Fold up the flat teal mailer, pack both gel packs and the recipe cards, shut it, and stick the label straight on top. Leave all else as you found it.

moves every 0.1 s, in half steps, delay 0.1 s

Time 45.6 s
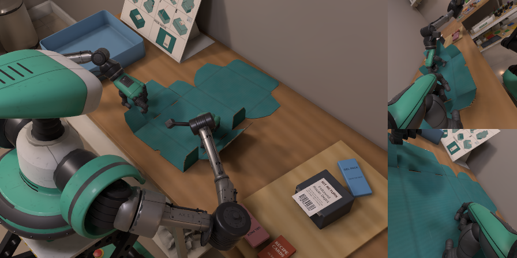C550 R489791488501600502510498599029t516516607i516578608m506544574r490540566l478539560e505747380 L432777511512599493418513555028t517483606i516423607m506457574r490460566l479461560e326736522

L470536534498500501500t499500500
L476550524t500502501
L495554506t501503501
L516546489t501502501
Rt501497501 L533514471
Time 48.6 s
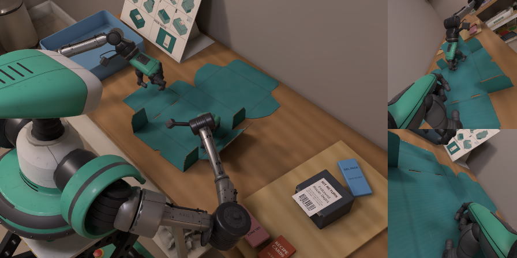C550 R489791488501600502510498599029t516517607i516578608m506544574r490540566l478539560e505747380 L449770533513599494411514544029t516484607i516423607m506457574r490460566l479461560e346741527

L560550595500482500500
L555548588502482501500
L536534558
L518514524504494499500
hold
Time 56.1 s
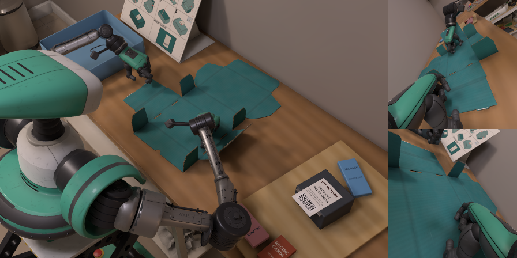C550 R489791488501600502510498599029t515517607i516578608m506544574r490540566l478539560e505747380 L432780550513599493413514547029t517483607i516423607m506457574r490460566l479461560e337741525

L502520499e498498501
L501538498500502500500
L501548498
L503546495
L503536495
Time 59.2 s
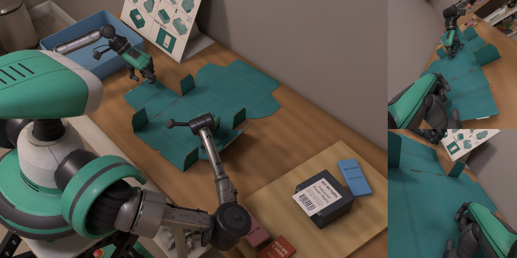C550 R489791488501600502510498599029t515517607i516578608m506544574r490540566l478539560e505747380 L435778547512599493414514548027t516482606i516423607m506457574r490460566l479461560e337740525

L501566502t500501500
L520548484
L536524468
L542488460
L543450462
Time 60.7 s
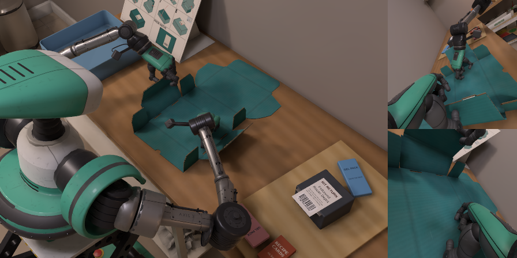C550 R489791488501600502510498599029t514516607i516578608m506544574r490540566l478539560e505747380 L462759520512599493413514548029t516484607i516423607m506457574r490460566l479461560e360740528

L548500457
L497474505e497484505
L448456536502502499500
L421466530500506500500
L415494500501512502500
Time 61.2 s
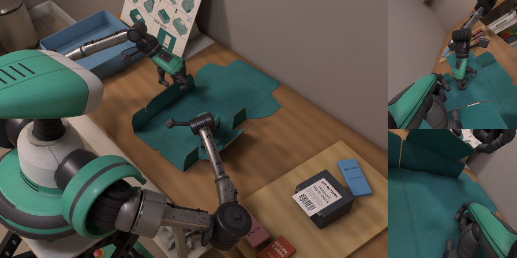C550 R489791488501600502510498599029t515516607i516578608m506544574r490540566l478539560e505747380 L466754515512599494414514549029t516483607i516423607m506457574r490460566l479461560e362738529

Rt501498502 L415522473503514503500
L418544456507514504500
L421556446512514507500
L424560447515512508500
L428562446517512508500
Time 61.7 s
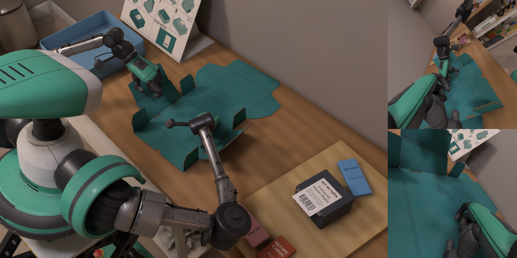C550 R489791488501600502510498599029t514517607i516578608m506544574r490540566l478539560e505747380 L443761508509600500420508559029t516483607i516423607m506457574r490460566l479461560e339737526

L442550459512508507500
L470528478
L494508495501502502500
L502502501
hold
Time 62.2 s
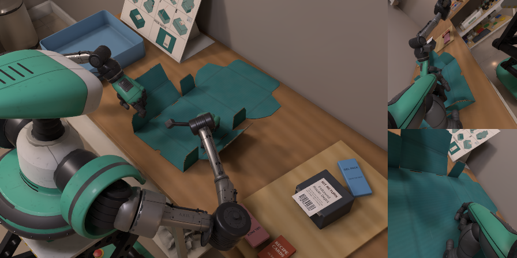C550 R489791488501600502510498599029t514517607i516578608m506544574r490540566l478539560e505747380 L433769501506600507422500563029t516483607i516423607m506457574r490460566l479461560e332736525

R501516498 L502504501t500498500i500502501e501494502
R502498499t500497502 L508522498t500495500i500505501
R501480502 L513540494t501495500
R484474515498494501500 L508550493t501496500i501505500
R464480527496488501500t501501499 L503544497i501505500
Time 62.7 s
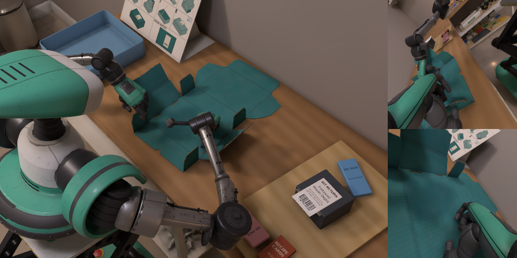C550 R489789488500600501510499599031t514514609i516578608m506544574r490540566l478539560e505746381 L435774500506600507422500563022t516479607i516427608m506457574r490460566l479461560e333738524

R453494537494484500500 L498528501t500498500i501505500
R456502536494486500500t501502498 Li500505500
R469510524496490501500t501501499 Lt500497500i500505500
R486518510498494501500 L498500501t500497500i500505500
R496524501 Lt501496500i501505500
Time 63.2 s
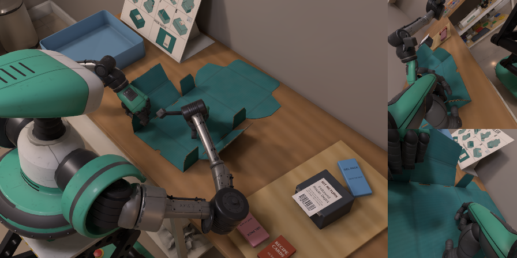C550 R480789495500600497499503600029t516516607i516578608m506544574r490540566l478539560e504748391 L435779501506600507422500563015t517476607i517435608m506457574r490460566l479461560e332738524

R500522500500500500500 L498500501t501496500i501505500
R500520500 Lt501496500i501505500
R499522498 L499500502t500496500i500505500
Lt500496500i500505500
R501522498 L499502502t500501500i501506500
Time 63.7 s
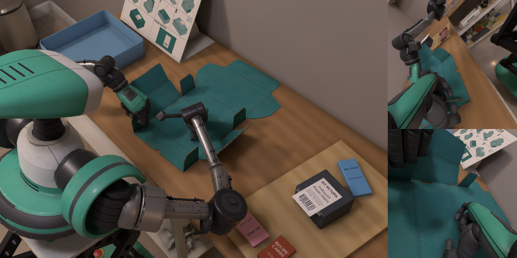C550 R480792496500600498499502600029t516516607i516577606m506544574r490540566l478539560e503749391 L434779501506600507422500563007t518471607i518441608m506457574r490460566l479461560e332738524

Lt500502499i501506499
Lt500499499i500501499
Ri499501502 Lt501493498i501503497m500500499r500500499l500500499
Ri499501503 Lt501487495i501508494m500500497r500500497l500500497
L501500504t502483491i503513491l501500497
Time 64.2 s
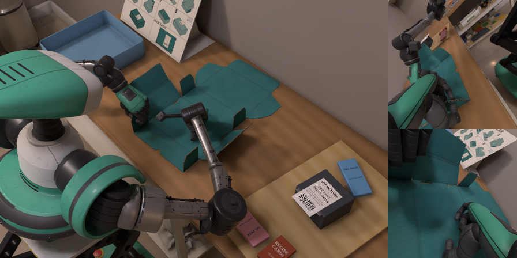C550 R480792496500600498499502600029t516516607i516577606m506544574r490540566l478539560e503749391 L434779501506600507422500563001t518468606i520448606m506457574r490459565l479461559e332738524

Ri499502503 Lt502484491m500500497r500500497l501499497
Lt502483491i502511494m500500497r500500497l501499497
Lm500500497
Ri499503503 L505500503m500500497r500500497l500500498
L514494512499500502500m500500497r500499497l500500498
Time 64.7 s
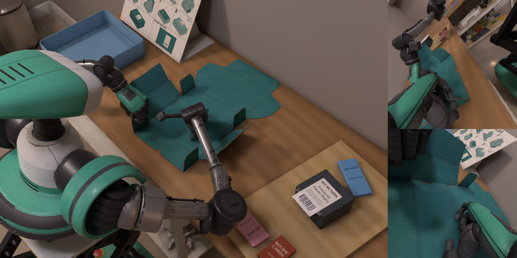C550 R480792496500600498499502600029t516516607i516576607m506544574r490540566l478539560e503749391 L434779501506600507423500563000t518465606i520451605m506456570r490460561l479460555e332738524

L525486522497500503500m500500497l500500498
Ri499503504 L532484532495500504500
L534488536495500504500m500500497r500499498l500499498
Ri499503504 L536492537495498504500
Ri499504504 L538496537497498503500
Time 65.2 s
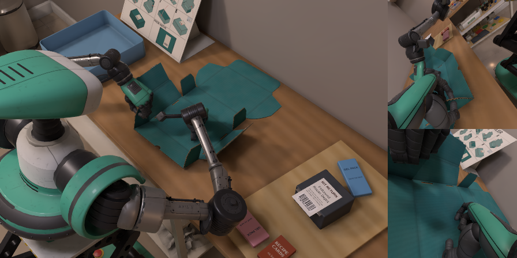C550 R480792496500600499499501600029t516516607i516577607m506544574r490540566l478539560e503749391 L439775505503600503423500564000t519466606i520452605m506454567r490458557l478459552e340740526

L537502539497498505500i502511492m500500498r499499499l500499499
L537508539497500505500
L536516537495500504500
L536522535495500504500
L531528535t500484491m500501499
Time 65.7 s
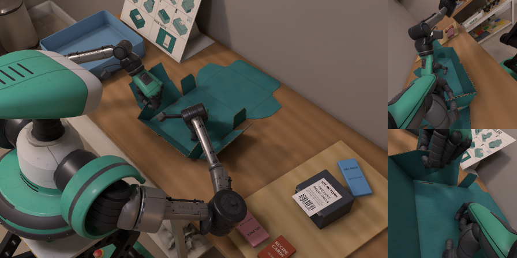C550 R480792496500600499499501600029t516517607i516577607m506544574r490540566l478539560e503749391 L447775513500600499423500564000t519465606i520451606m506453564r490457556l478458551e350743527

L528532531497500503500
L525536528497500503500
Ri499505504 L524536524497500503500
L515528516i503512491m500501499
hold
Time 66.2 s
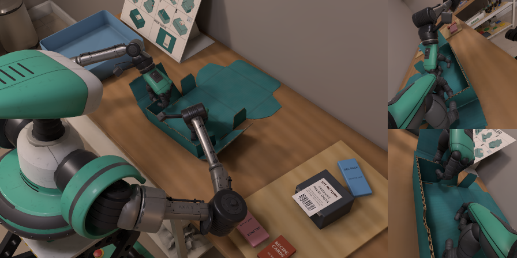C550 R480792496500600499499501600029t516516607i516577607m506544574r490540566l478539560e503749391 L453781519497600496423500564000t517465606i520451606m506454564r490457556l478458551e357746526

hold
Lt501489494i502510493
Lt501496498i501504498
Ri499505504 L502506506t500501500i500499500
Rt500500499 L501502504t500502500
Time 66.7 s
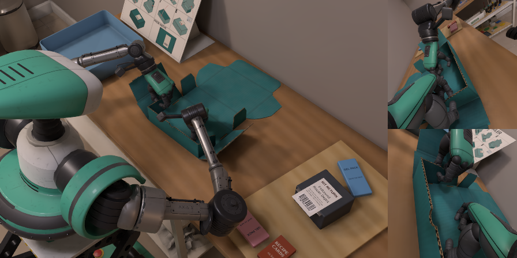C550 R480792496500600499499501600029t516517607i516577607m506544574r490540566l478539560e503749391 L453782520497600496423500564000t518465605i520450606m506455563r490457556l478458551e357746526

L501480502t500503500i500498500e499486504
L498454501t500503500i500497500
Ri499506504 L496438501t500506501i499493501m500500502r500501501l500501501
Rt500499500 L499440504502500499500t499510501i497485501m500501506r501503503
L522452525503500497500t499509499i497483501m500501509r500502507l501502505
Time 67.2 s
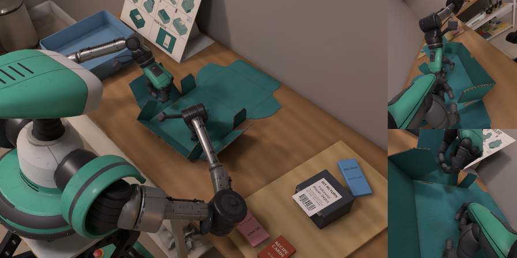C550 R480792496500600499499501600028t516517606i516577607m506544574r490540566l478539560e503749391 L452772520497600497423500563005t517470606i519445607m506455563r490458556l478459551e356742527

R499522496i499506504 L546470549507500496500t499507500m500501508r500501506l501501503
L564488567508500493500t500502500m500500506r500500503l501501506
Ri499506504 L570500573510500493500t500499501r500500502
Ri499507504 L572506575512500490500r500500502l500501504
L572506575512500490500m500500501l500500502e569480494
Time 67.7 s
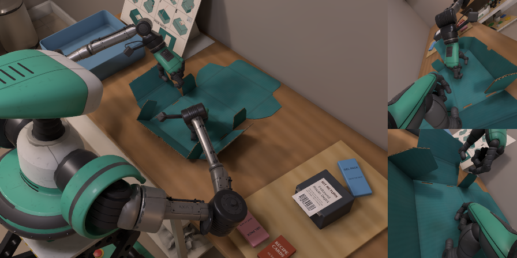C550 R480792496500600499499501600029t516517607i516577607m506544574r490540566l478539560e503749391 L465767533502600503423500564019t517477606i517430607m506456574r490460563l479461558e368739528

L572506575512498490500r500500502e572476489
L567506572512498490500r500500502e573474487
L545506547508500493500
L519506522
Rt499499500
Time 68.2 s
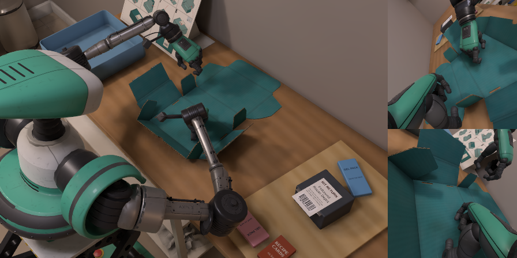C550 R480792496500600499499501600029t516517607i516577607m506544574r490540566l478539560e503749391 L479768548508599510423500564019t517477606i517430607m506456574r490460566l478461559e386734525

hold
hold
hold
Rt500499501i499508505 L512520497t500497500i500502500
L519536492500502500500t501495500i501505501
L517544493
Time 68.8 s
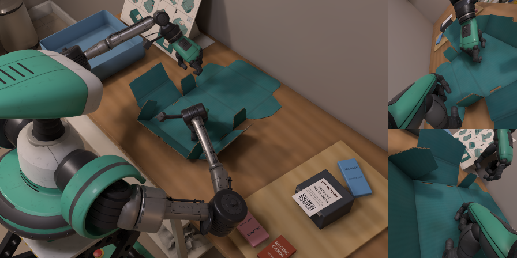C550 R480792496500600499499501600029t516517607i516577607m506544574r490540566l478539560e503749391 L479768548509599511423500563018t517476606i517430607m506456574r490460566l478461559e386734525

L508538500i501505500
L501536504t500503500i501505500
L501534502i500505500
Rt500499500 L501522502i500505500
L499510504i500505500
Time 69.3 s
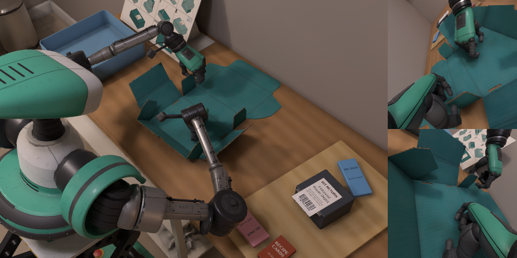C550 R480792496500600499499501600029t516516607i516577607m506544574r490540566l478539560e503749391 L481778547509599511423500564012t517474606i518438608m506456574r490460566l478461559e387738523

L498502507i501505500
L497502505i501505500
L497500505i501505500
L497502505i501505500
Ri499509504 Lt500497499i500502498
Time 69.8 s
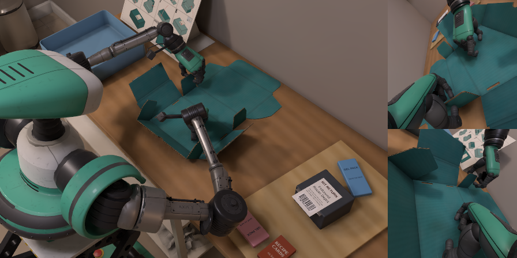C550 R480792496500600499499501600029t516516607i516577607m506544574r490540566l478539560e503749391 L481779547509599511423500564010t517476606i519445608m506457574r490460566l478461559e387738523

L499502504t501491498i501506496m500500498r500500498l501500498
L499502504t500495500i499502500m500500501r500499500l501500500
Lt500496500m500500501r500500501
Rt501499500 Lt500496501i499499502m500500501r500500501
hold
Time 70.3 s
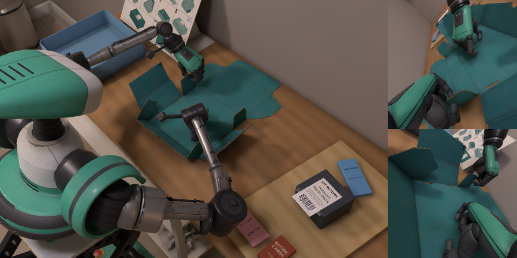C550 R480792496500600499499501600029t516516607i516577607m506544574r490540566l478539560e503749391 L480779548509599511423500564001t517469606i519449608m506457574r490460566l479461559e387738523

Lt500495500
Lt500497500
Lt500494497i501506496m500500499r500500499l500500499
Lt501490494i502511493m500500497r500500497l500500497
Lt502488493i503511492
Li503512492m500500497r500500497
Lm500500497r500500497l501500498
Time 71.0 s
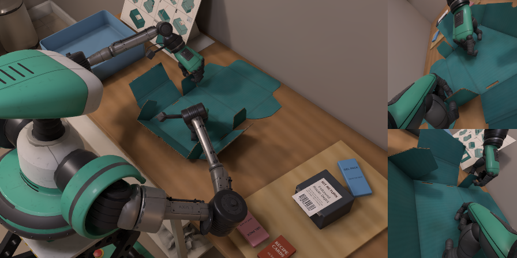C550 R480792496500600499499501600029t516516607i516577607m506544574r490540566l478539560e503749391 L480779548509599511423500564000t518464606i519450607m506456572r490460563l479461557e387738523

Lt502486493i503513491m500500497l501499498
Lt502485492i503514490m500500497r500500497l501499498
L494496493502500499500t502483490i504515488m500500497r500500497l500500498
L484488482503500497500m500500497l500500498
Rt501499499 L474486474505500496500m500500497r500499497l500500498
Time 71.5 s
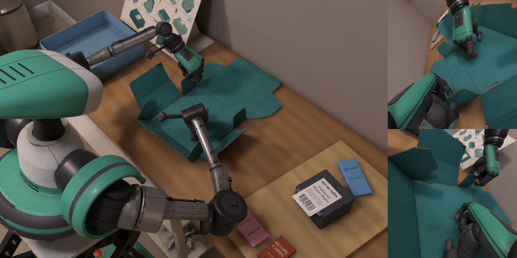C550 R480792496500600499499501600029t516516607i516577607m506544574r490540566l478539560e503749391 L479777546510599512423500564000t517464606i519450608m506456568r490460559l479460553e384739524

Ri498509504 L471486471505500496500m500500497l500499498
Ri498510504 L470490469505500496500
L470492469503500497500m500500497r499499499e447506512
Ri497510504 L469500467503500497500e447506510
L469506467503500497500
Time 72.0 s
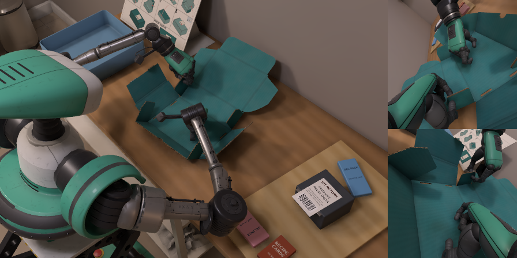C550 R479792496500600499498501600029t516517607i517577607m506544574r490540566l478539560e503749391 L472774540514597517423500564000t516464606i519450608m507455564r490459557l479459551e371741527

Rt500499499i497510504 L469514465503502497500i504516487r500498499l500499499
L469520467503502497500
L479520477
Rt499498500 L489518491
hold
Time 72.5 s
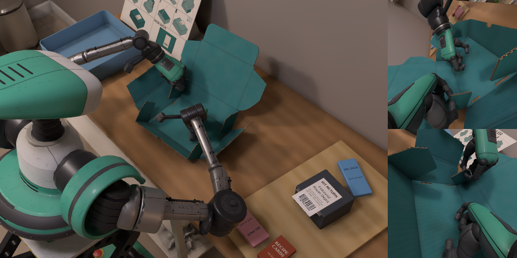C550 R479792496500600499498501600029t516517607i516578607m506544574r490540566l478539560e503749391 L467774534517596521423500564000t516464606i519450608m507455563r490457556l478458551e362743527

Ri497510505
hold
L497516497499500502500
Rt500499500 L487516491500496500500
L477518486502494499500
L476522482502494499500
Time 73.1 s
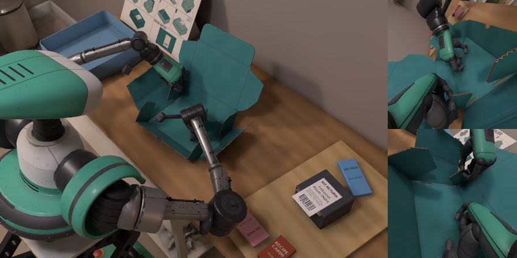C550 R479792496500600499498501600030t516516607i516577607m506544574r490540566l478539560e503749391 L464775533518596522422500562000t516464606i519450608m507455563r490457556l478458551e358743527

R506506498i497511504 L477528480502498499500
R503466497494500500500e509478508 L479532479503500497500
R504422499t501500500e514462512 L482530482
R499390498498496499500t500501500i500499499e517454514 L489520491
R503394482499490496500i501491497e515456500
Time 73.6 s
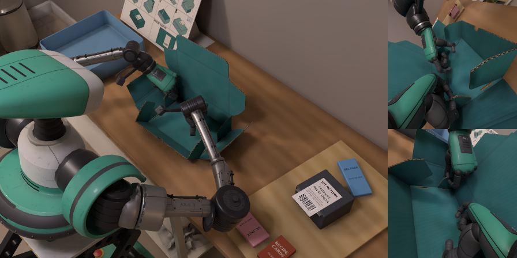C550 R480782495500600497498503600035t516516607i514588612m506544574r490540566l478539560e505746392 L461779529520595524421501562000t517464606i519450607m507455563r490457556l478458551e352744527

R512418450501482489500i502490497
R521446423502474485500i501493498 L498510499501500502500
R526470405501468481500 Lt504484491
R529480402502466479500i500499499
R531486399502466479500
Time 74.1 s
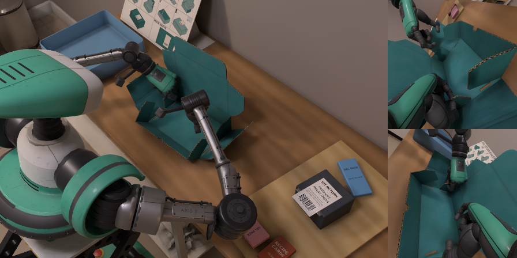C550 R485765477514599501476503597029t516516607i516577608m506544574r490540566l478539560e508736375 L460780528520595525421500562000t518464606i519450607m507455563r490457556l478458551e351744526

R530488397503466480500
R532488397501466481500
R526490413501472483500
R516494449499484490500
R506498484499494496500
